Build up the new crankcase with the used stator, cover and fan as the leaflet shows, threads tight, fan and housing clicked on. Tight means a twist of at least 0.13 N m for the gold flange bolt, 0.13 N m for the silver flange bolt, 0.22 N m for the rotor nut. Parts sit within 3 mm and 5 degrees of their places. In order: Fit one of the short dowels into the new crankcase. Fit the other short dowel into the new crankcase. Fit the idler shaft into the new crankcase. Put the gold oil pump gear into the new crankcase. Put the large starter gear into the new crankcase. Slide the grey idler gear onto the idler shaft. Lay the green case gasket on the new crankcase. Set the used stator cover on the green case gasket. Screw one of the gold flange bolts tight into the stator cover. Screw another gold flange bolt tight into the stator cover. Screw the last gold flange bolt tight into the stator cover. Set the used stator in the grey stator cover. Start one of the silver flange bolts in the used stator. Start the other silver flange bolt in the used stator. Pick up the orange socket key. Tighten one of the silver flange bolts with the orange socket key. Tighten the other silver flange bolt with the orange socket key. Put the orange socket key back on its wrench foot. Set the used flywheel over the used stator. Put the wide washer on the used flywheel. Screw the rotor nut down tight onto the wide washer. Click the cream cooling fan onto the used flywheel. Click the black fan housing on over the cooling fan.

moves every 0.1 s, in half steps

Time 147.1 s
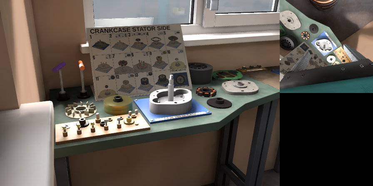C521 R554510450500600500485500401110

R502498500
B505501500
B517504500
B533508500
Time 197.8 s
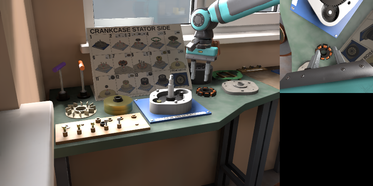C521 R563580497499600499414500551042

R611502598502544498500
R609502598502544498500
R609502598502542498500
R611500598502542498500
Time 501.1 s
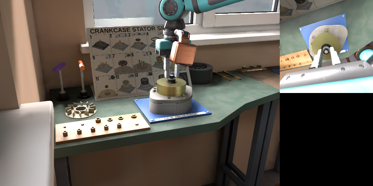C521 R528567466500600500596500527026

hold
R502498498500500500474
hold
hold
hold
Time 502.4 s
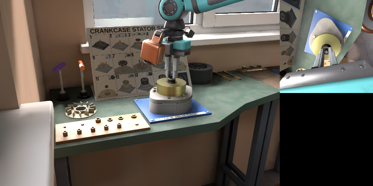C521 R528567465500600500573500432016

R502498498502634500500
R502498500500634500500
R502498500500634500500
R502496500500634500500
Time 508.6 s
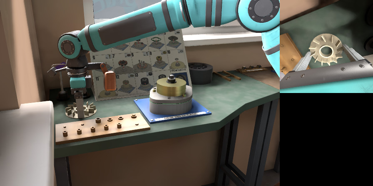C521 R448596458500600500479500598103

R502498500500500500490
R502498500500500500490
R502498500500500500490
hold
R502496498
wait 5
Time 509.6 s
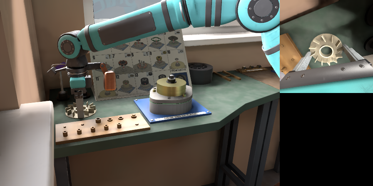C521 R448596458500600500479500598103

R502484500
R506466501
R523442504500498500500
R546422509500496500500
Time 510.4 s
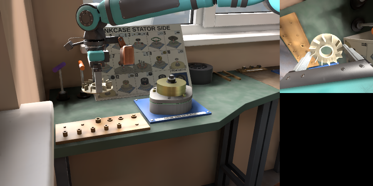C521 R466572462500600500475500597103

R619416522500494500500
R626428516500492500500
R636442513500492498500
R641456508500494498500
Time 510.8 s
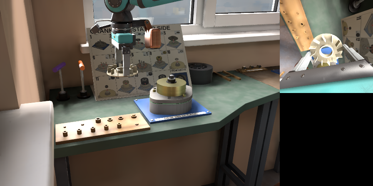C521 R488560465500600500470500595103

R644472503502494498500
R646486501502494500500
R646496499500494500500
R639504498500494498500
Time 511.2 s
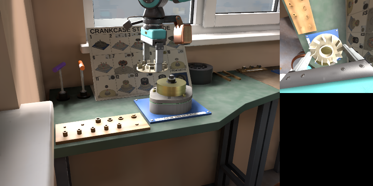C521 R514558466499600500467500594103

R615514496500494498500
R585522497
R548518498
hold
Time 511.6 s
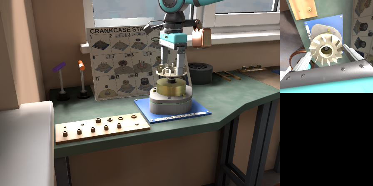C521 R528562466500600500465500594103

hold
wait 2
R502496498
R501496496
hold
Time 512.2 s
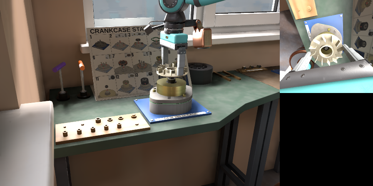C521 R528562465500600500465500594103

hold
R502496498
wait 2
R502518500
R502540500
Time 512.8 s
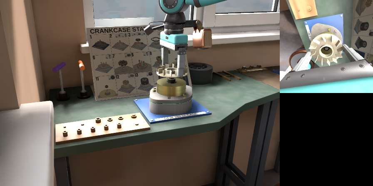C521 R528563465500600500465500594103

R500552500
R500548500
R502538498
R502532498
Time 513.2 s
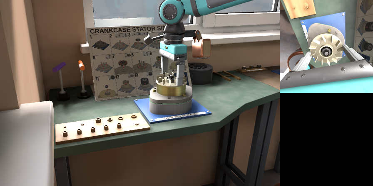C521 R528570465500600500465500594103

R502528498
R502526498
R502514498
R502504498
R502502498
hold
hold
R502496498
R502494498
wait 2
R502492498500500500510
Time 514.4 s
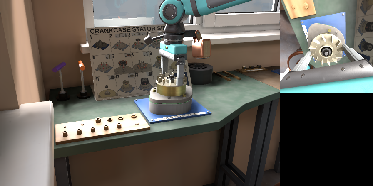C521 R528570465500600500465500594105

hold
hold
R502498500
R502488500
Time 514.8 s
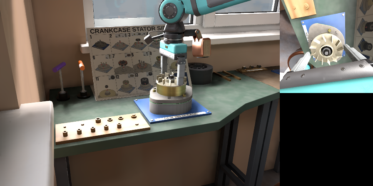C521 R528570465500600500465500594110

R502468500
R507454503500486500500
R514452514502464500500
R527464530502436500500
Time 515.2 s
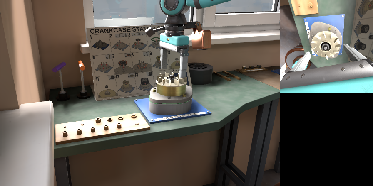C521 R530563467500600500453500588110

R540476548504412499500
R550488561506396497460
R553494566506388497460
R555500568508384497460
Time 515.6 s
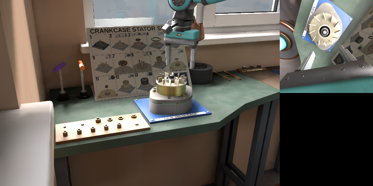C521 R538561478500600503409499542069

R555502566507384495468
R555504566507384495500
R555504566507384493500
R555506568507384493500
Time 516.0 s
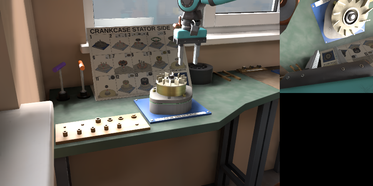C521 R547562490500600507404502471048

R555504566507384491500
R553504566507384491500
R553504566506384489500
R551504569506386489500
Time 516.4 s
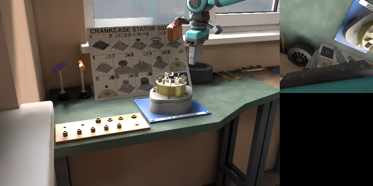C521 R557563502500599510447509415048

R550504571506386487500
R548504573506386487500
R544504574506384485500
R539504577508384485500
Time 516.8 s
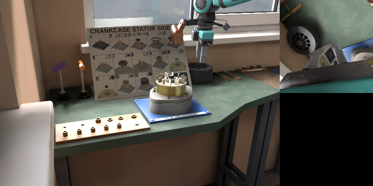C521 R565564516500599513517513402048

R533504578507384483500
R525502581507386483500
R517502582507386481500
R509502584507386479500
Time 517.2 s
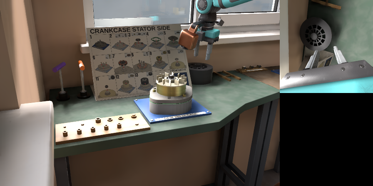C521 R569565531499599517578511438048

R503506585507386479500
R502512575507396481500
R501520557505414483500
R501518534504440487500
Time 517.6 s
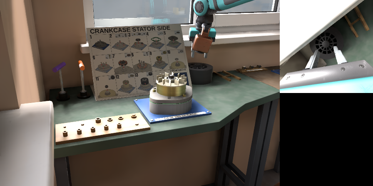C521 R569568544499598520600502495048

R500510514503468491500
hold
R502498498
hold
hold
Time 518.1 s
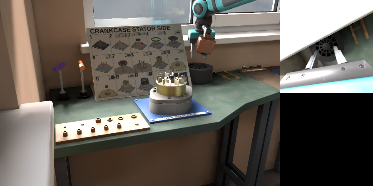C521 R569570545500598521600499504048

hold
R502520500
R501540504
R501552508
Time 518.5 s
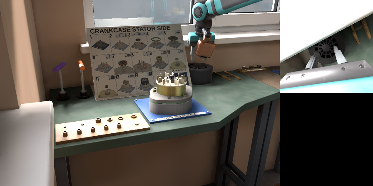C521 R569574546500598521600499504048

R501544508
R503524504
R502508500
hold
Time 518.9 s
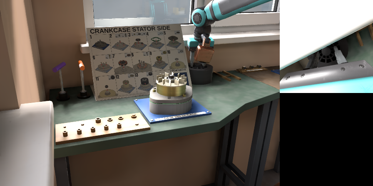C521 R569579547500598521600499504048

R502498498500500502460
R500496498500500502460
R502496498500500500465
hold
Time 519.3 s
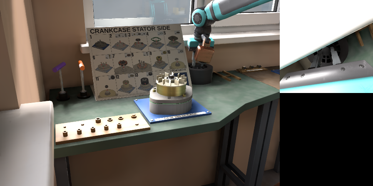C521 R569579546500598521600500504028

hold
hold
R502480498
R503462491
R511438468
